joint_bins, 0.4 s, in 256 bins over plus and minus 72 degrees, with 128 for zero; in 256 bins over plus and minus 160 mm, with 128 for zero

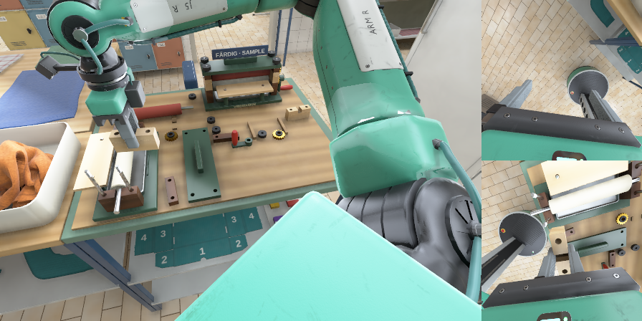R joints 120 37 -108 110 -68 83 15, 521 -145 215, 0 0 -100, 80 -60 0, 23. L joints -5 115 20 111 119 -94 28, 442 455 299, 0 0 -100, 0 -100 0, 110. Torso joints 628. Base. Head -44 47. Camera 112 -54 533, 49 -47 -73, -69 -72 0

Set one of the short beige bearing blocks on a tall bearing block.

123 111 130 118 128 124 125 1 128 128 128 128 128 128 128 255 128 128 128 128 128 128
